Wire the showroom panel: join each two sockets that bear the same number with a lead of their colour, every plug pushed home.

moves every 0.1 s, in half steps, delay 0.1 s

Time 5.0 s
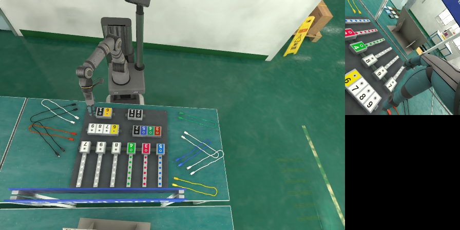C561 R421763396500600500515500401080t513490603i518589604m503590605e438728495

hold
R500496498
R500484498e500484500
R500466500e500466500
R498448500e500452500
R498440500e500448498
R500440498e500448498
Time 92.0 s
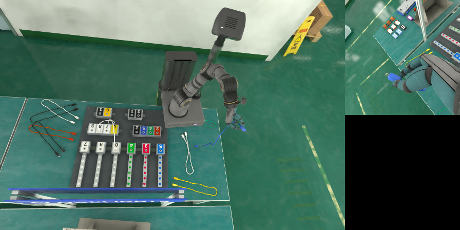C561 R610696350585540465447570452002t515530605i513550606m505538553e584709442

R445548512533532492500t500511497i502488496
R444550515533532492500t501513496i502486495
R442550517533530492500t501515495i502484494
R440552517535530491500t501517494i503483493e512504498
R438552518535530491500t501518493i503481492
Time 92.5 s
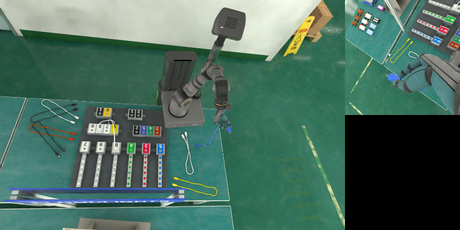C561 R598707353578545456444582485001t515530605i513550606m505538553e586711444

R438554518535530489500
R434554519535530489500
R432556519535530489500
R431558521535528489500
R429558522535528489500
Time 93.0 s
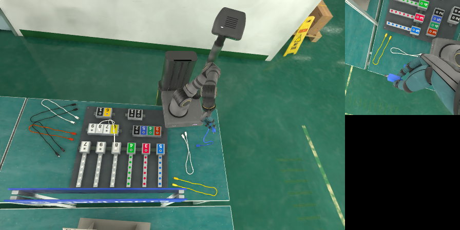C561 R585718357572550451451586516001t514530605i515550606m505538553e587711443

R429558522535528489500
R427560524534528487500e494494479
R427560524534528487500t504518493
R427562524534528487500t504515494i501483493
R427562524534528487500t504517494i501482493
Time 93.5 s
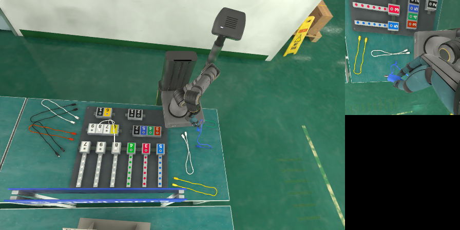C561 R568733363565557450468581550001t514530605i516550606m505538553e586710440

R427562524534528485500t504518493i501481492
R425564524534530485500
R425564524534530485500
R427564524534530485500t503516494i498482492
R428564526532528484500t504518493i499480491
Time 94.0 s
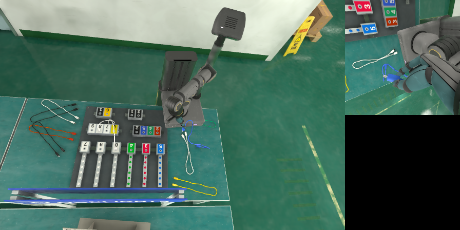C561 R552747369561562451490567574001t514530605i518550606m505538553e579706434

R428564526532530484500i501481492
R428564526532530484500t502518493i503482493
R429566524532530484500t500518493
R431566523530530484500
R433564523530532484500
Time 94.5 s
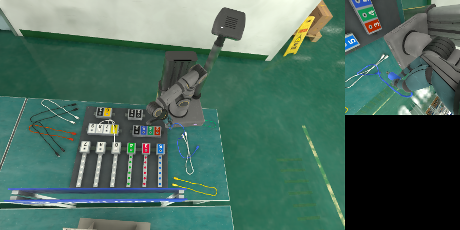C561 R536762375559566453516547587001t518530605i513550606m505538553e564702428

R433564525528532485500
R435564524528532485500
R437566524528532485500
R441564521528534485500t498518493
R441564521528534485500
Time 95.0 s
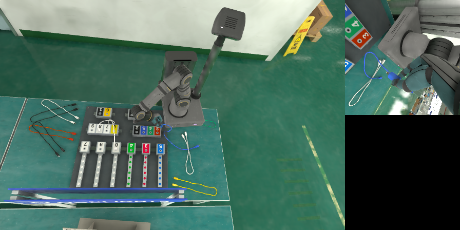C561 R523775380557568454540527588001t518530605i513550606m505538553e543703424

R441568521526536485500e407534501
R439572524526536485500
R436582526524534485500
R432594527520530488500
R433604525513520493500
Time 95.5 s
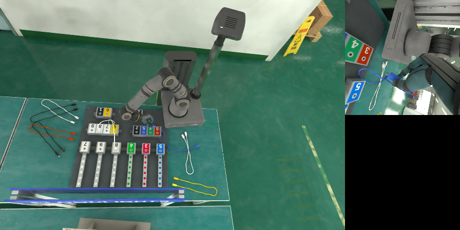C561 R509790385553571453564504577001t516530605i513550606m505538553e522711424

R439610524507512497500
R451604520e432570497
R464594513e445562498
R479576508t498517493i503481492e461550499
R489556504e475534497
